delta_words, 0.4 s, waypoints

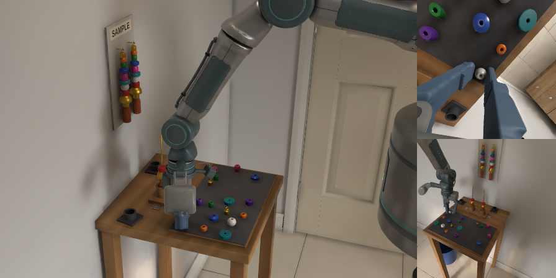R -58 784 1081, 0 100 -9, 2 -9 -100, 26. Base. Camera 1609, 0 45 89, 100 -1 0

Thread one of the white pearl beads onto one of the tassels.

R right 1 down 3 tipaway 0 close 10 B500500500
